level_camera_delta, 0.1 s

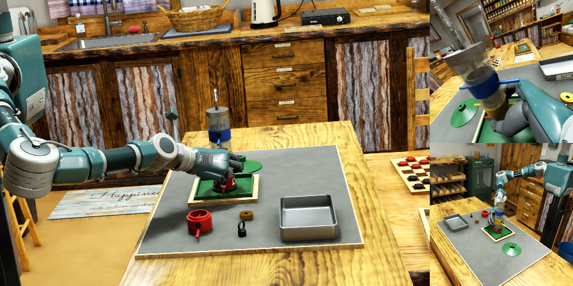R -38 561 1601, 19 57 80, 97 0 -23, 48, tips 15 16 124, 23 79 126, 6 80 125, -10 40 58, -21 40 53. Base. Camera 644, -3 30 95, 99 10 0

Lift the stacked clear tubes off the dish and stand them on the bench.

R500496501500500500485t501520496i499490499m500490498r500501499l500501499
